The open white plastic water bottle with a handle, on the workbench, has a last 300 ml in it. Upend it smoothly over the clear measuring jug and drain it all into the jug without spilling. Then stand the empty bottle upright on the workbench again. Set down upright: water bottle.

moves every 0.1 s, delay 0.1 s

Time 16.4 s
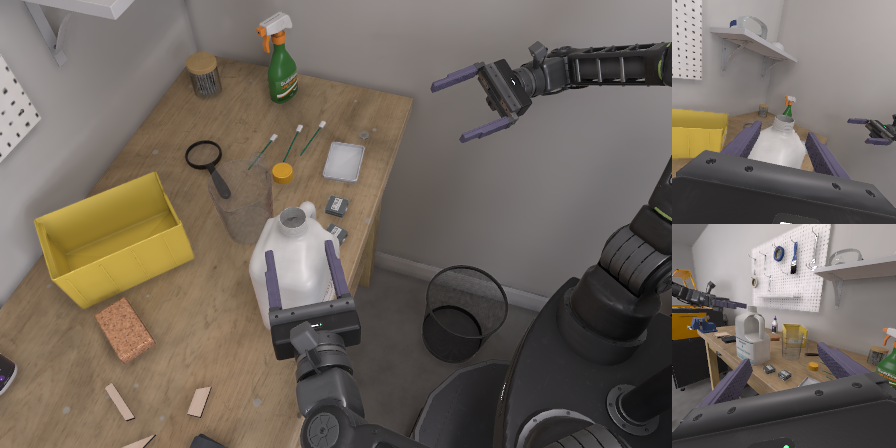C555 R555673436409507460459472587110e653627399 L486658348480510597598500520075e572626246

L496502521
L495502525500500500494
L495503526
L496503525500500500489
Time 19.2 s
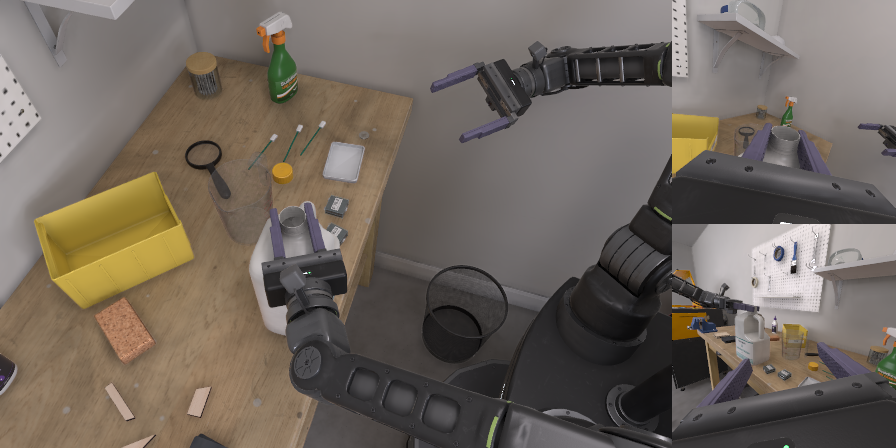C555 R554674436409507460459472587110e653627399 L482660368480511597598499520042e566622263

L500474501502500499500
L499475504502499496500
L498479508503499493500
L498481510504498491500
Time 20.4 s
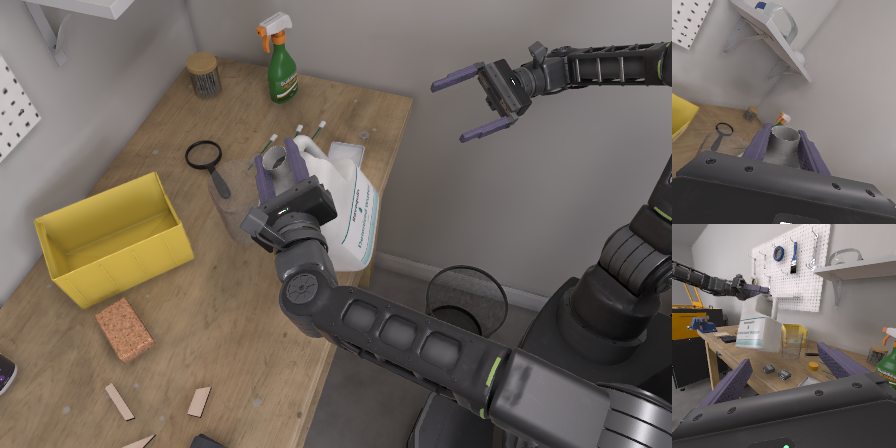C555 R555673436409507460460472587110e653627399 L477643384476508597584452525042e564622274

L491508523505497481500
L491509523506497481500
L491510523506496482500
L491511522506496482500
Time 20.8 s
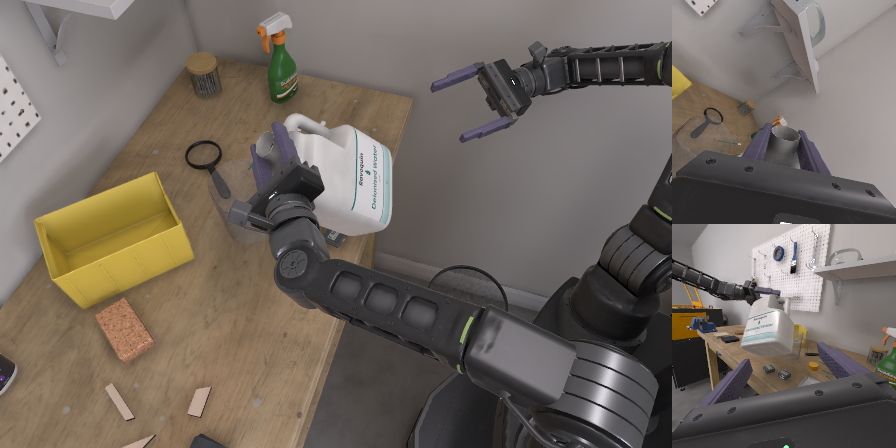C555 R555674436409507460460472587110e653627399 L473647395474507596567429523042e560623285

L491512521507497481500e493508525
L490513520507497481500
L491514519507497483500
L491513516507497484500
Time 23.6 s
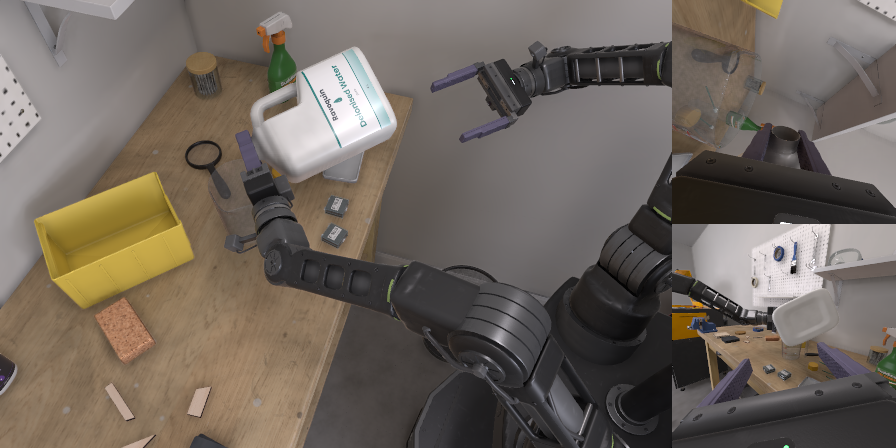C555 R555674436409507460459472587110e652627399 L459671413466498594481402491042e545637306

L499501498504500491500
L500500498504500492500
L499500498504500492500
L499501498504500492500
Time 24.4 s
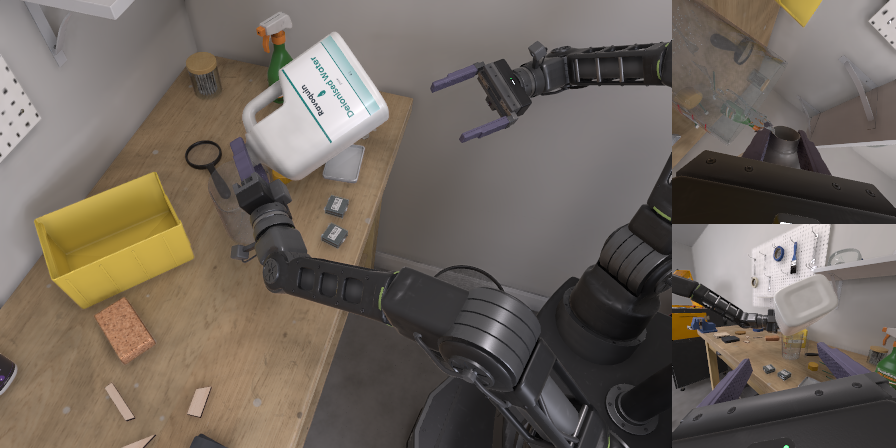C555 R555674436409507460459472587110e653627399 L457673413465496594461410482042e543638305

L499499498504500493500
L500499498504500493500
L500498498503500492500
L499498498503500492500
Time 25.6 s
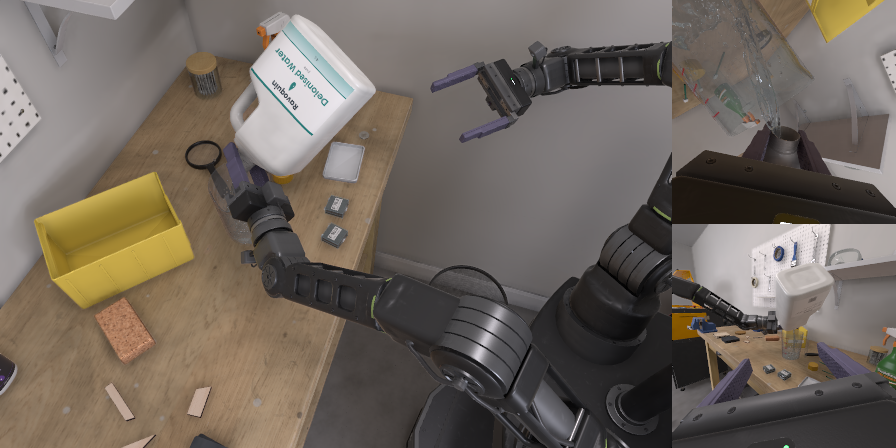C555 R555674436409507460459472587110e653627399 L456674412463493593439426470042e541639304

L499499497505500490500e492503490
L499500497506500489500e490504489
L499501498506500488500e487507485
L499501498506500487500e482510478
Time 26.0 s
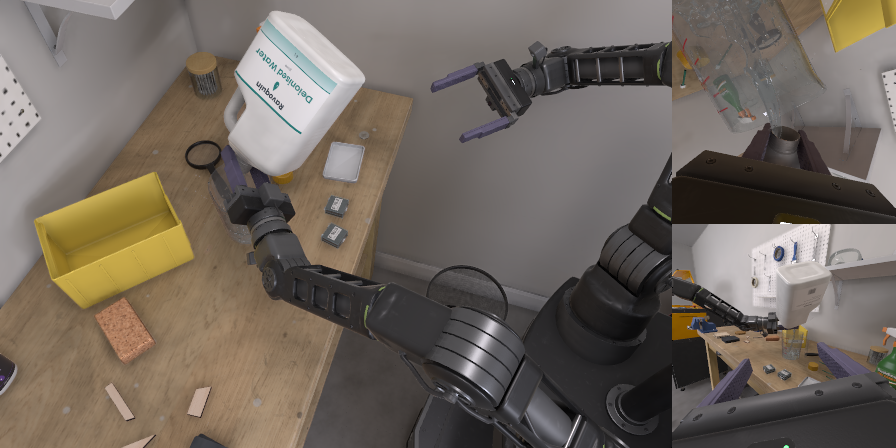C555 R555674436409507460459472587110e653627399 L455674411462492592430438466042e538640300

L498501497507501486500e480513475
L498500497508501486500e480515476
L499501498508501486500e482517479
L500501498507501488500e485516482
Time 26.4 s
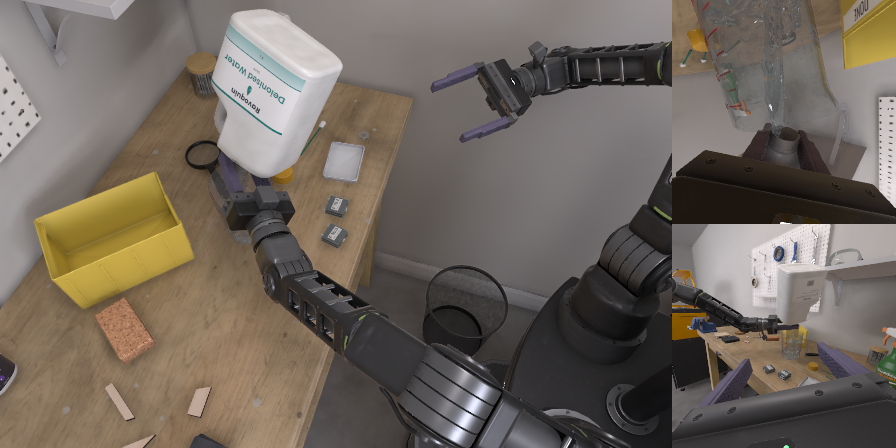C555 R555673436409507460459472587110e653627399 L454676411460491591419457460042e530645290

L500501498505500489500e487515486
L500500499504500492500
L501499499503500495500e494508495
L501498499
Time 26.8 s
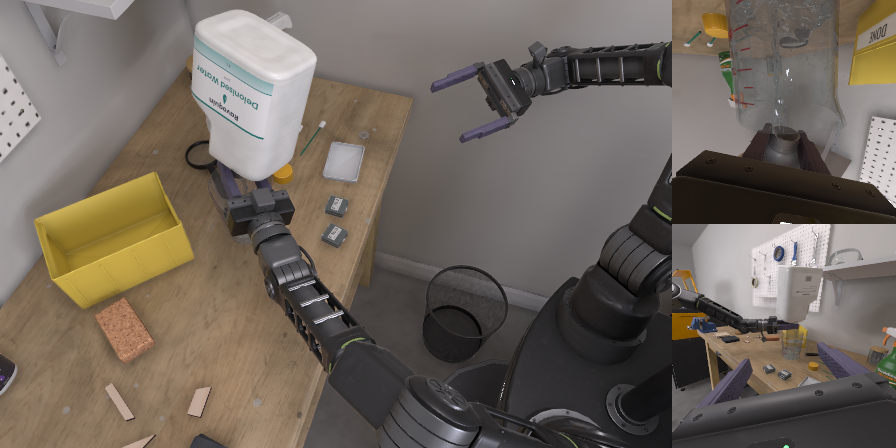C555 R555674436409507460459472587110e653627399 L453677411459490591413474458042e525651284

hold
L501499499
hold
hold
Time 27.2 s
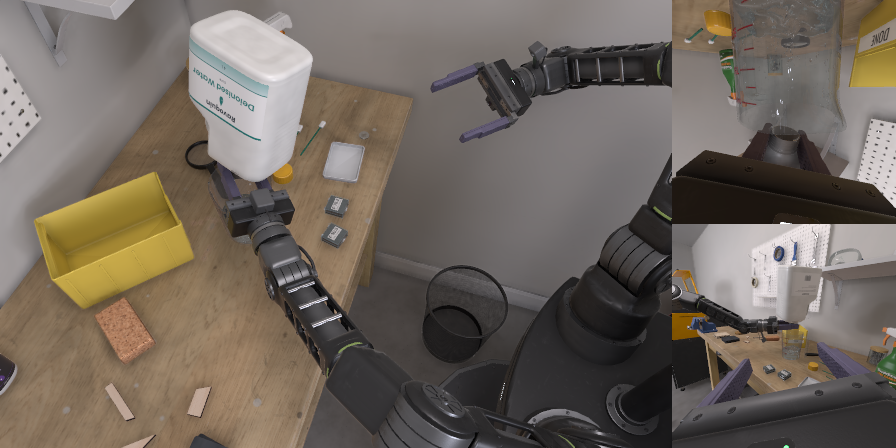C555 R555674436409507460459472587110e653627399 L453677410458490590413476457042e524652283

hold
hold
hold
hold
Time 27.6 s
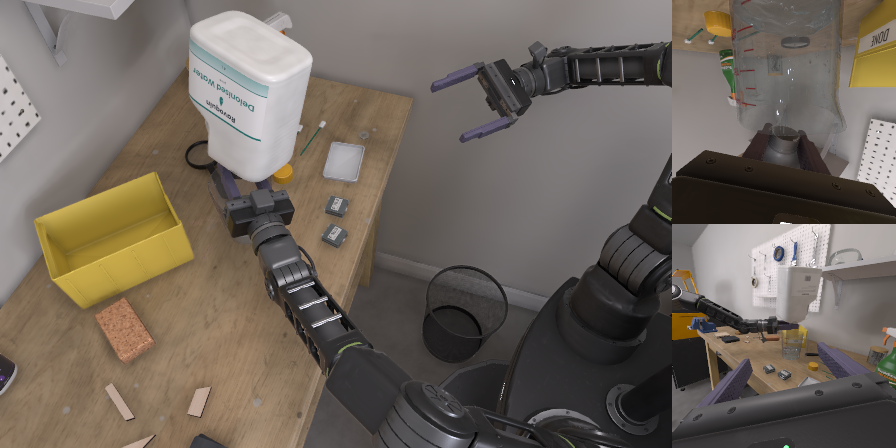C555 R555674436409507460459472587110e653627399 L453677410458490590413476457042e524652283

hold
hold
hold
hold
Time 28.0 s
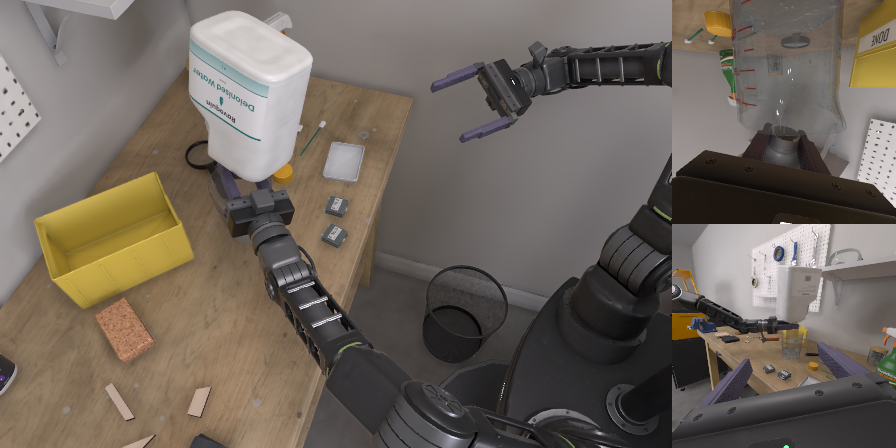C555 R555674436409507460459472587110e653627399 L453677410459490590413476457042e524652283

hold
hold
hold
hold
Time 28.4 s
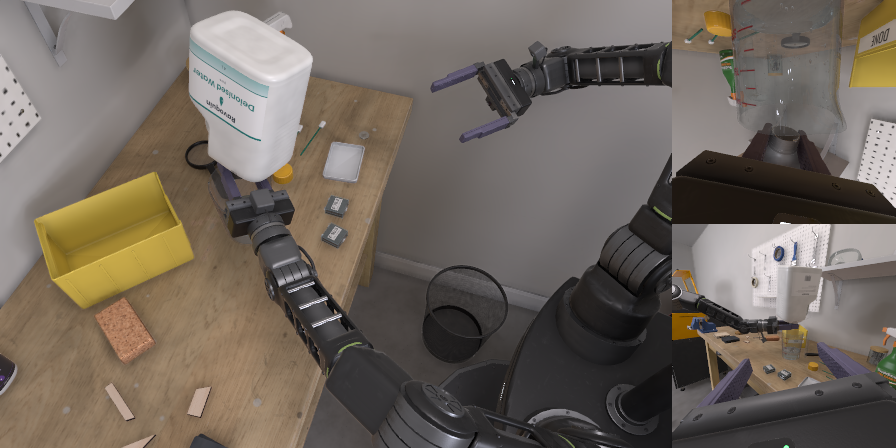C555 R555674436409507460459472587110e653627399 L453677410459490590413476457042e524652283

hold
hold
hold
hold
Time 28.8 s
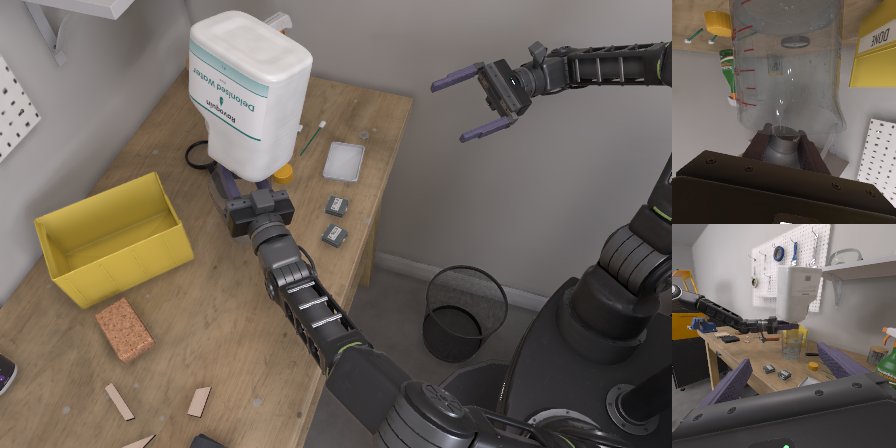C555 R555674436409507460459472587110e653627399 L453677410459490590413476457042e524652283

L502497500498500504500e498503499
L503496500496500509500e497505496
L503495500495500512500e496506494
L503495500494500514500e497503496
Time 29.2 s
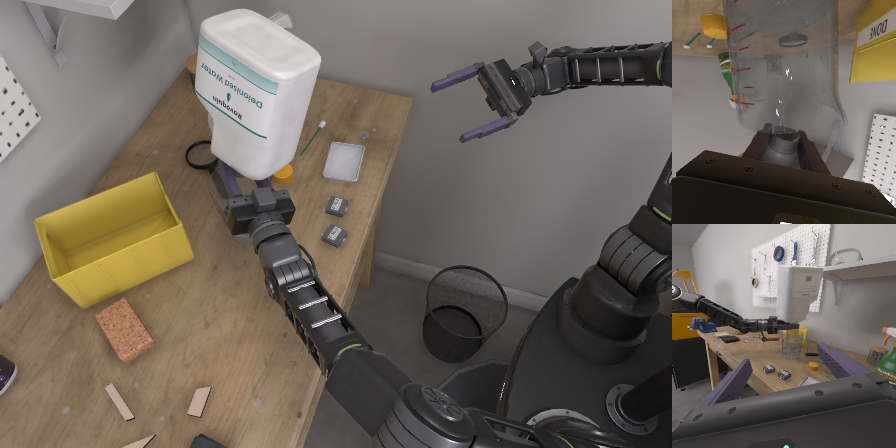C555 R555674436409507460459472587110e652627399 L453676411459490591415468458042e524653282

L503494500493500516500
L503495500492500516500
R501499499 L503495500492500516500
L504496500492500515500
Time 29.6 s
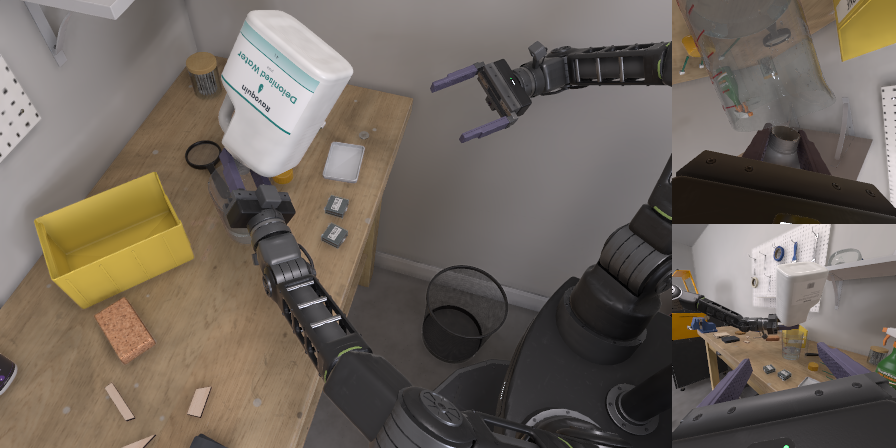C555 R555674436409507460459472587110e653627399 L454675411462491592426444464042e524652281

L504497500493500515500
L504497501493500516500
L504498501493500516500
L505497501493500515500
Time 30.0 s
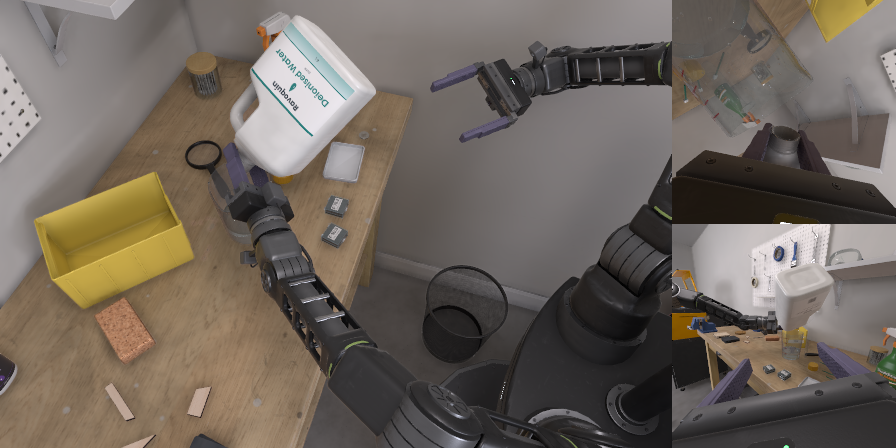C555 R554673436409507460459472587110e653627399 L456674412464493593443422472042e525650282

L507495499493500514500
L509491498493500514500
L510488496493500514500
L510487495494501514500
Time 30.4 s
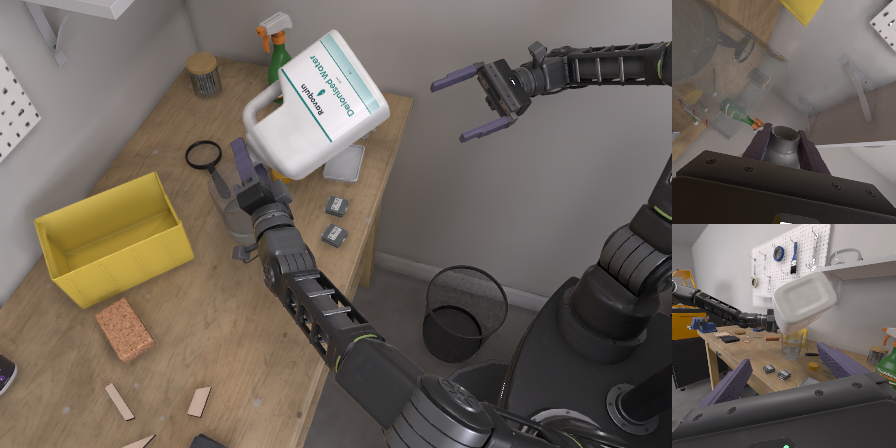C555 R554673436409507460459472587110e653627399 L459672412466496594464408483042e528646283

L512485494494502513500
L511484492494501513500
L511483489494501513500
L511483488494502514500
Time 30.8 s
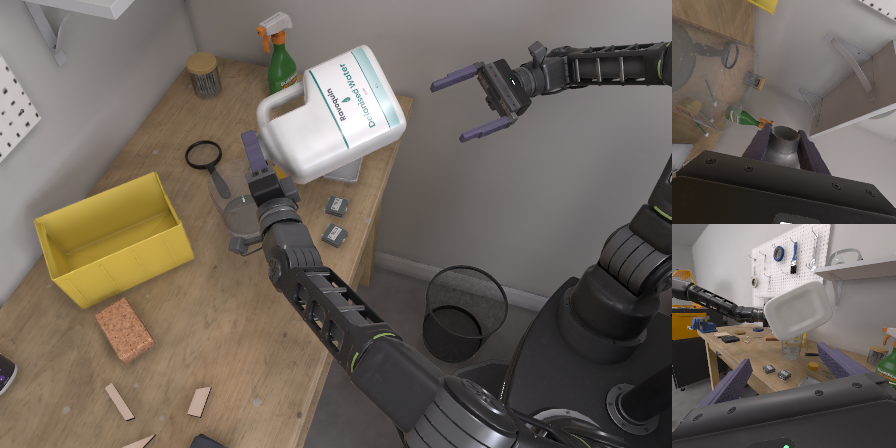C555 R555673436409507460459472587110e653627399 L463666410468499595487401494042e533641280

L510483487494502514500
L509483486495502514500
L509482485495503514500
L509482484494503514500
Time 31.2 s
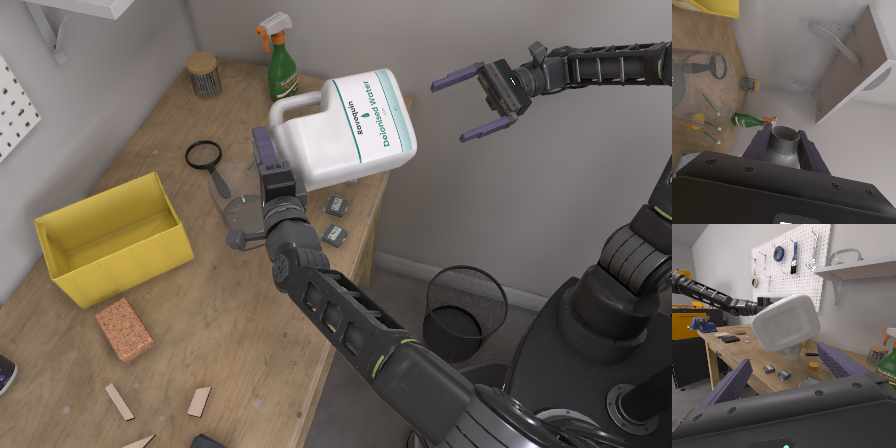C555 R555673436409507460459472587110e653627399 L467659405471501596511401504042e539635276

L508483484494503514500
L508483484494503515500
L507483483495503515500
L507484482495503516500
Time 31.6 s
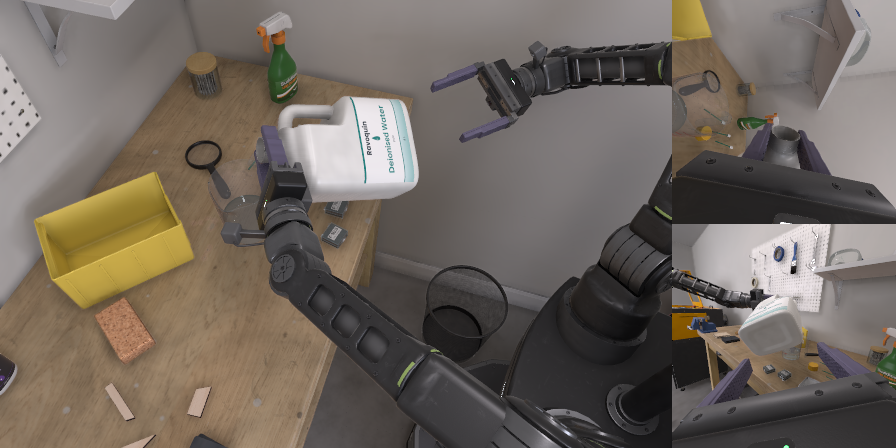C555 R555673436409507460459472587110e653627399 L471652398475505597535407513042e545631272

L507486482495503516500
L506487482495503516500
L506489481495503516500
L505491481495503516500
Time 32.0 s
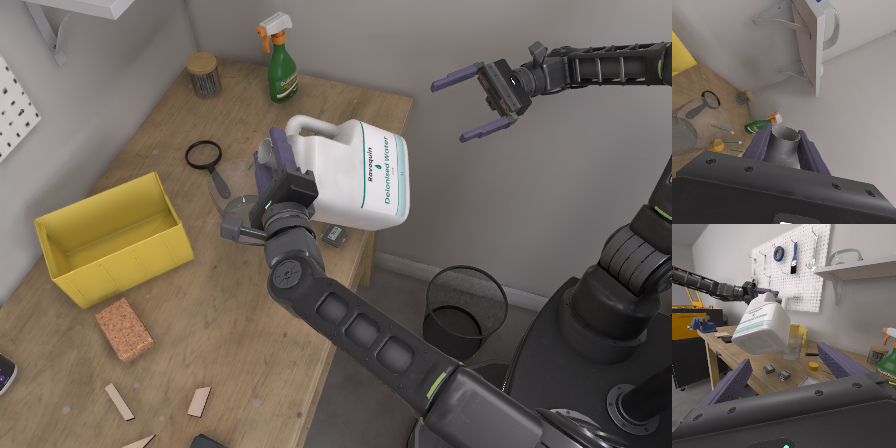C555 R555673436409507460459472587110e653627399 L474647390478507597559421519042e551628268

L505493482495502517500
L505495483495502517500
L505498483495503517500
L504500484495503516500
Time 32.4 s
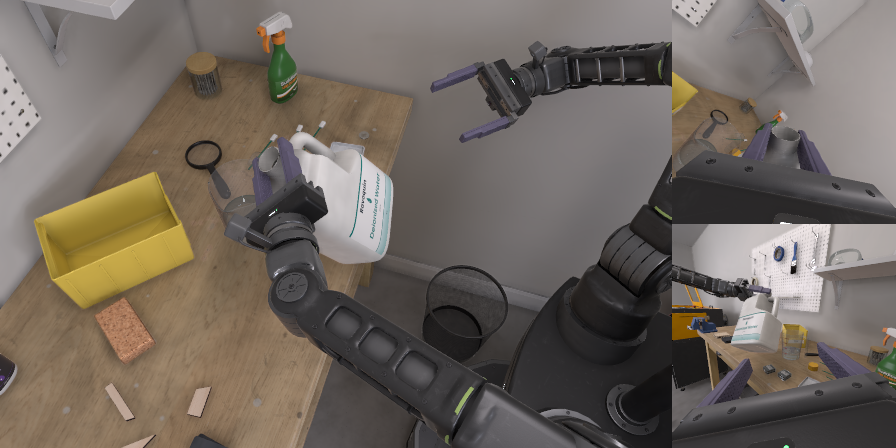C555 R555673436409507460459472587110e653627399 L476644382479510597578442523042e556626265

L504503485496503516500
L505506485497502516500
L504509486497502515500
L503512487497502514500
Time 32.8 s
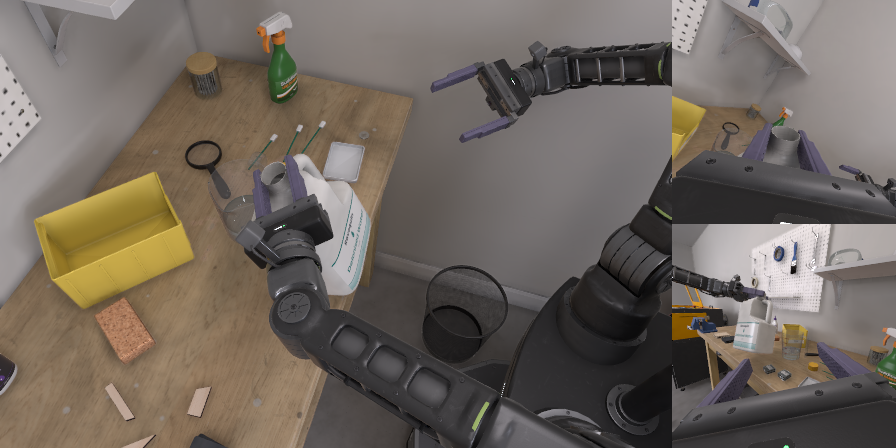C555 R554673436409507460459472587110e653627399 L477646376480512597591467523042e560625262

L502514488497502514500
L503515489498502513500
L503516492498502510500
L502517493499502508500
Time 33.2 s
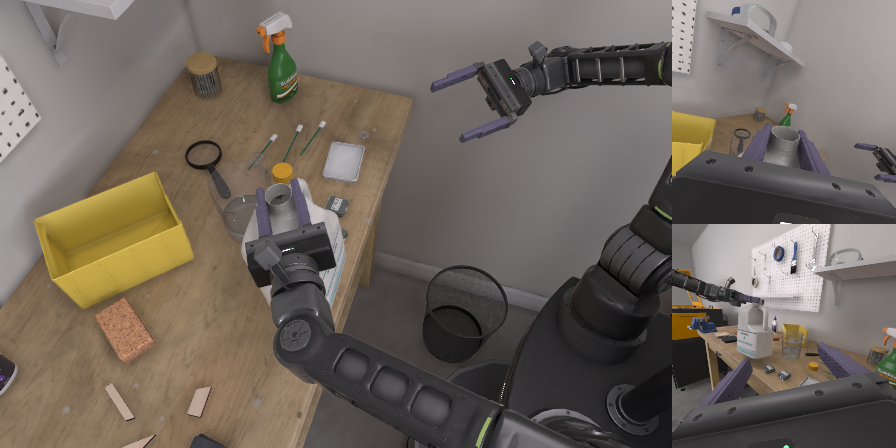C555 R555673436409507460459472587110e653627399 L478653371480511597597490521042e561624261

L502515495499501506500
L502512496500500504500
L502508497500500502500
L501505498
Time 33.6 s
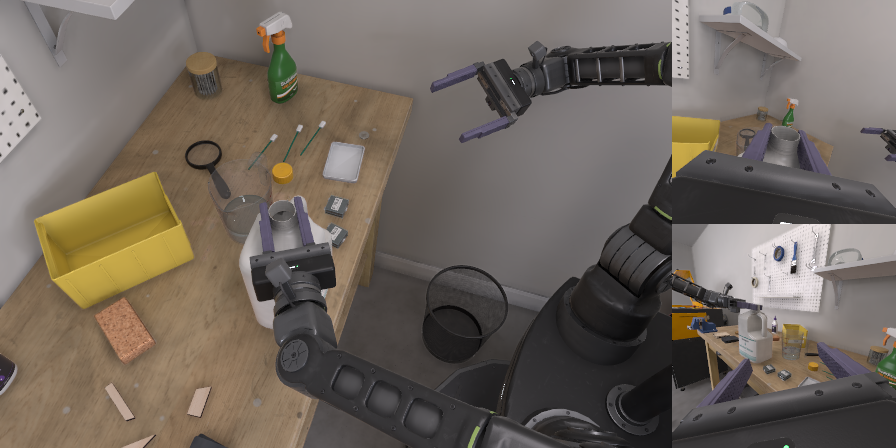C555 R554673436409507460459472587110e653627399 L479659369480510597598499520042e560625261

hold
L501500499500500501500
hold
hold
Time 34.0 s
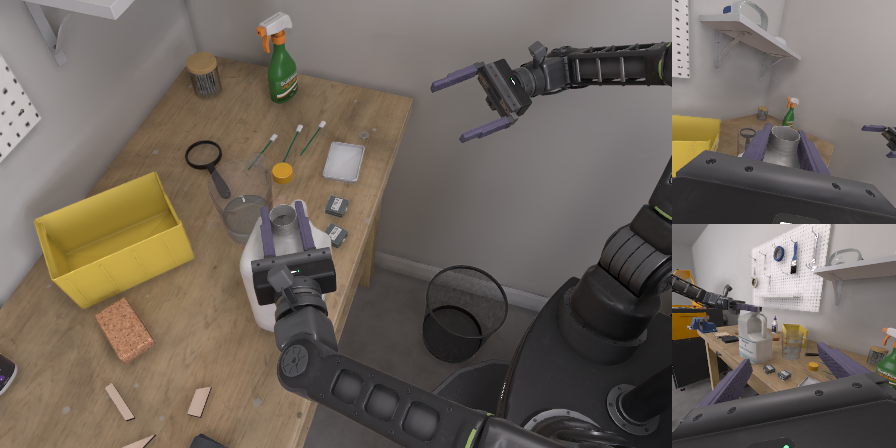C555 R555673436409507460459472587110e653627399 L479660369480510598598499520042e560625261

L501499499500500500500
hold
hold
hold
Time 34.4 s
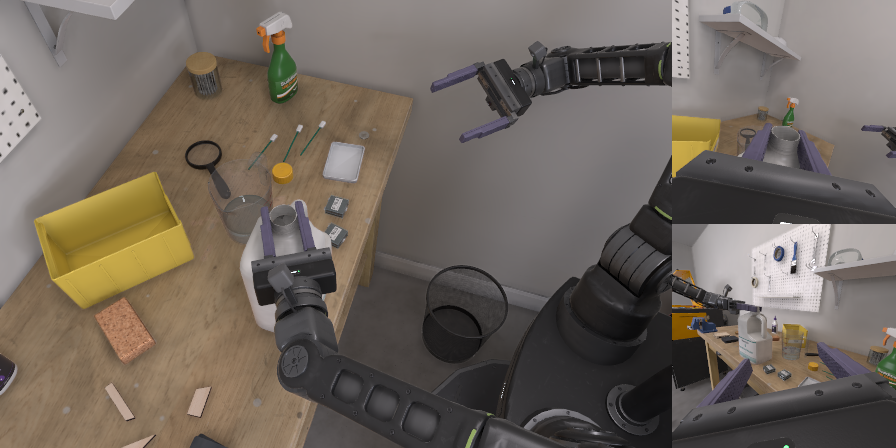C555 R555673436409507460459472587110e653627399 L479660369480510598598499520042e560625261

hold
hold
hold
hold
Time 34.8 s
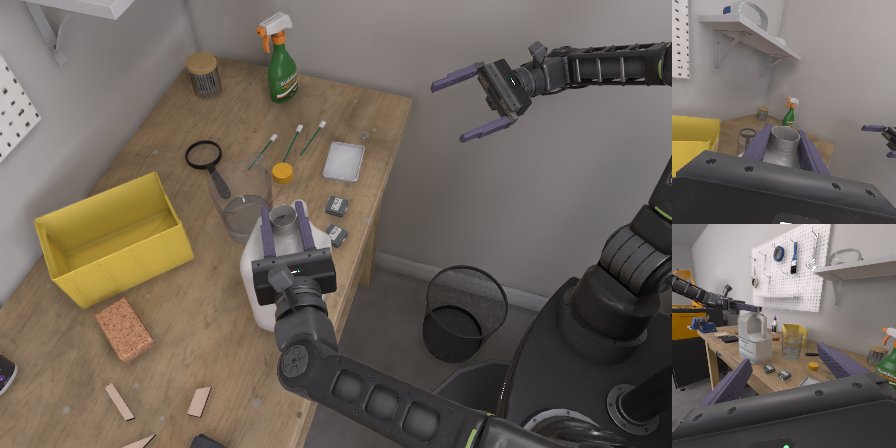C555 R555673436409507460459472587110e653627399 L479660369480510598598499520042e560625261

L501499499500500500516
hold
hold
hold
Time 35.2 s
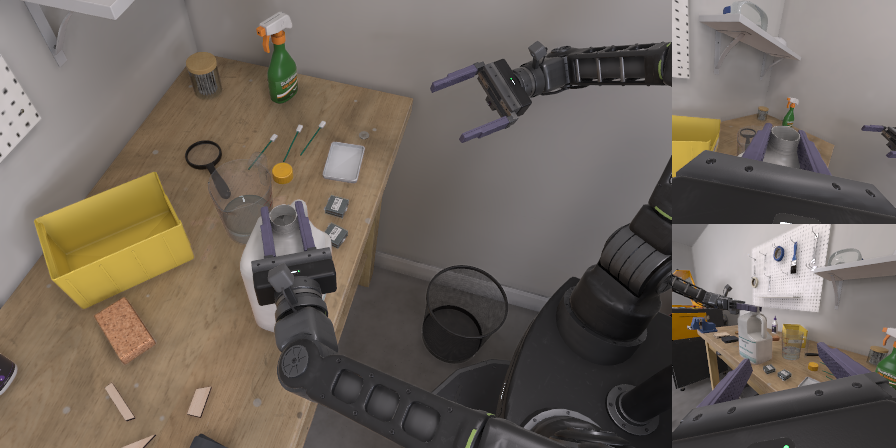C555 R554673436409507460459472587110e653627399 L479660369480510598598499520042e560625261

hold
hold
L501499499500500500527
L501499496
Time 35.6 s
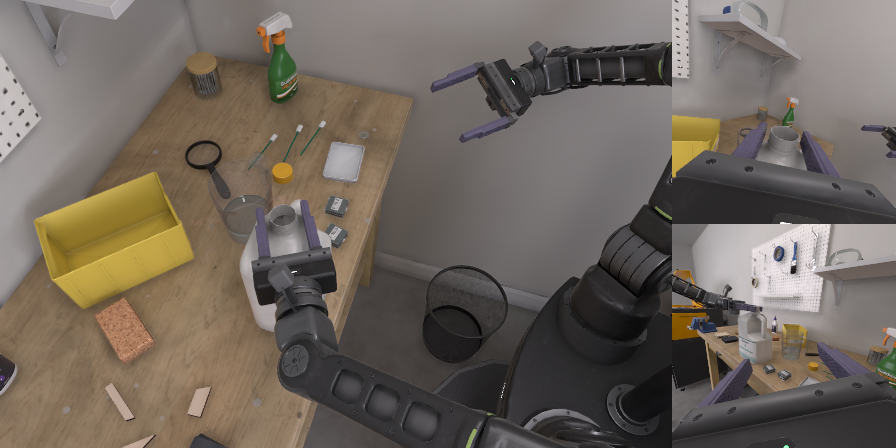C555 R555673436409507460459472587110e653627399 L479660369480510598598499520058e560625261

L502499490500500501500
L504498482
L506495474
L508491467
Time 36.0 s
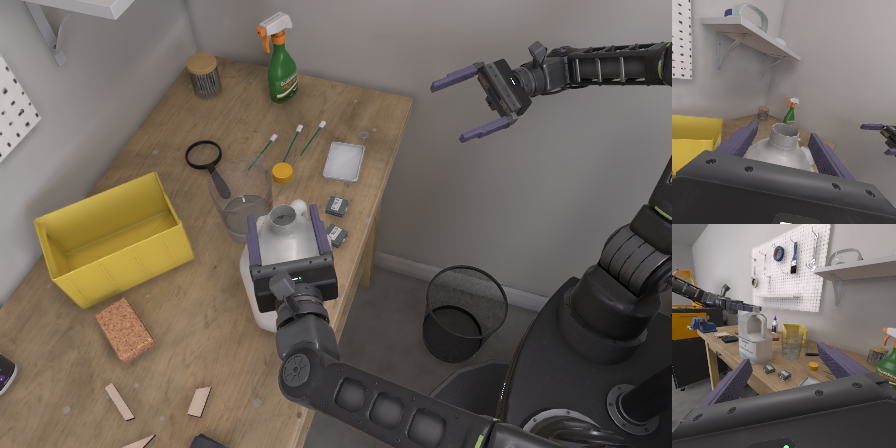C555 R554673436409507460459472587110e653627399 L480660363480510598598500520085e564624259

L508490463
L508488464
L507487466
L507487471
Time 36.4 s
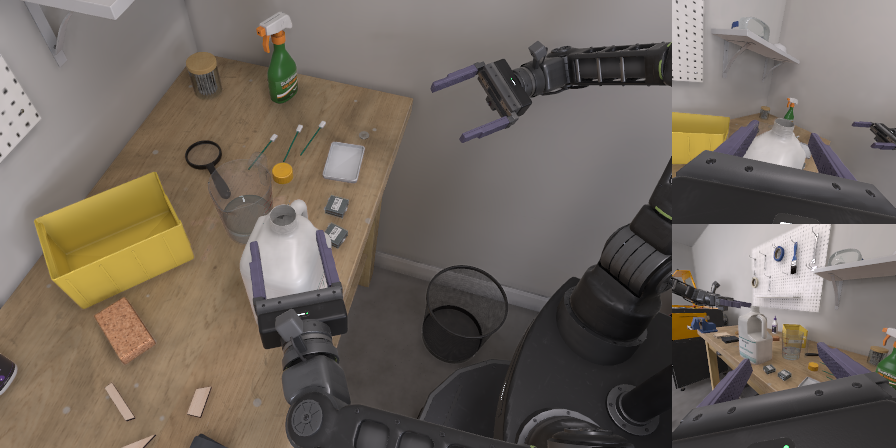C555 R555673436409507460459472587110e653627399 L482656350480510597598500520085e572622257

L506488477
L504492486
L501496494
hold
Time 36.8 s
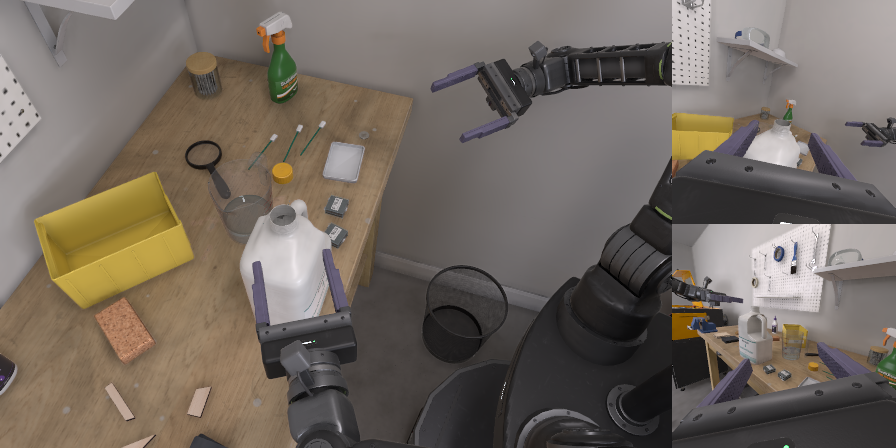C555 R555673436409507460459472587110e653627399 L485651340480510597598500520085e578621256

hold
hold
hold
hold
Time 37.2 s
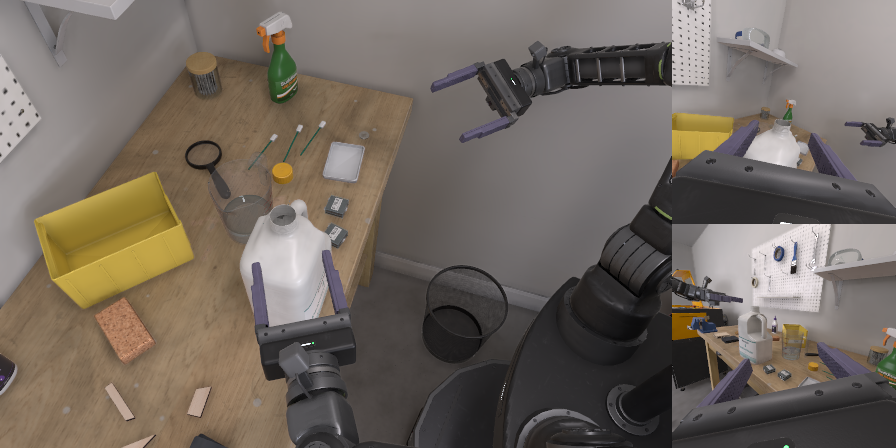C555 R555673436409507460459472587110e653627399 L484651339480510598598500520085e577621256

hold
hold
hold
hold
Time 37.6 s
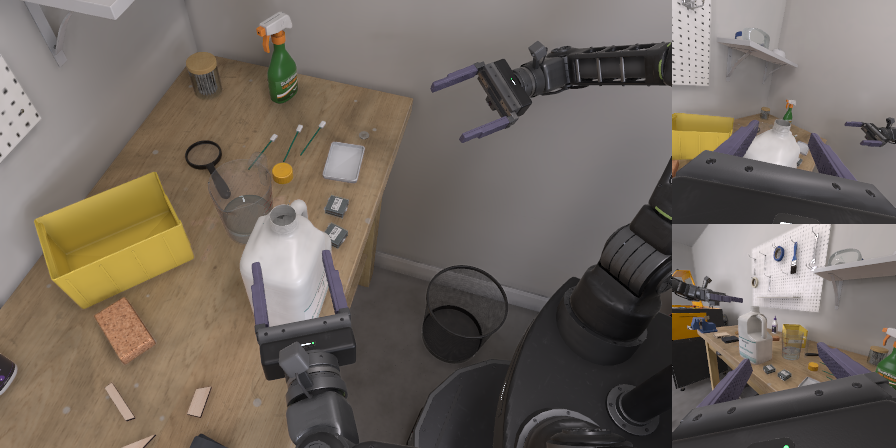C555 R555673436409507460459472587110e653627399 L484651339480510598598500520085e577621256

hold
hold
hold
hold
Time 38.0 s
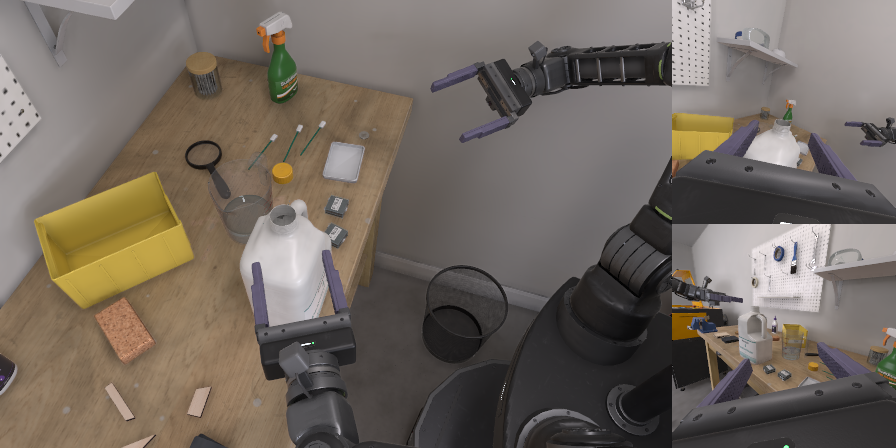C555 R555673436409507460459472587110e653627399 L484651339480510598598500520085e577621256

hold
hold
hold
hold
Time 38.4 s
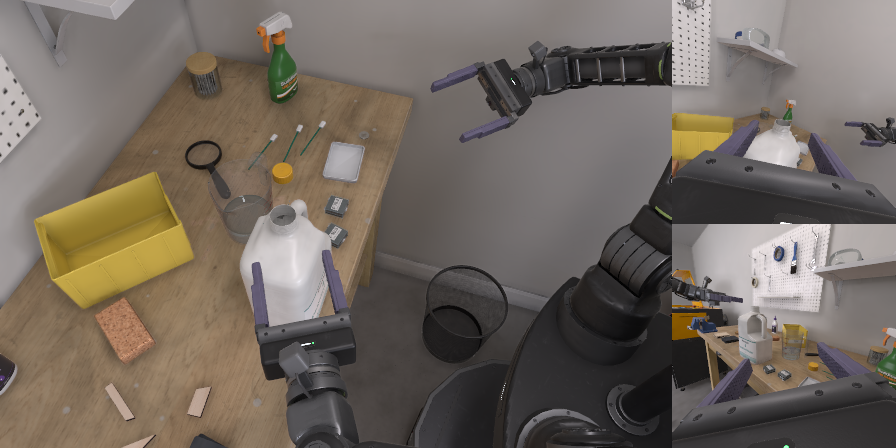C555 R555673436409507460459472587110e653627399 L484651339480510598598500520085e577621256

done
